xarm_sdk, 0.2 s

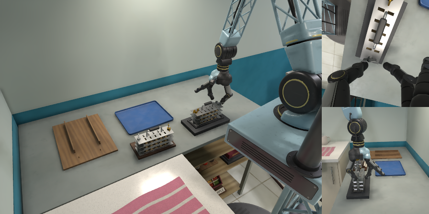R 507 -127 945, -1 -1 -100, 98 18 -1, 41, tips 0 -32 175, 30 125 157, 0 32 178, -30 122 159. Base. Camera -162 745 1590, 67 -49 -56, -58 -82 1
arm.set_servo_cartesian([507.4, -127.2, 945.4, -179.5, 0.3, 100.2])
arm.set_gripper_position(228)
arm.move_thumb(0.0, -32.1, 175.3)
arm.move_index(30.3, 124.5, 157.2)
arm.move_middle(0.0, 32.1, 178.1)
arm.move_ring(-30.3, 122.2, 159.3)
base.move(0.0, 0.0, 0.0)

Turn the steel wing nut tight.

arm.set_servo_cartesian([503.2, -105.2, 945.2, -179.3, 0.4, 100.2])
arm.set_gripper_position(245)
arm.move_thumb(0.0, -35.2, 175.8)
arm.move_index(30.3, 124.3, 157.2)
arm.move_middle(0.0, 32.3, 178.0)
arm.move_ring(-30.3, 124.9, 156.6)
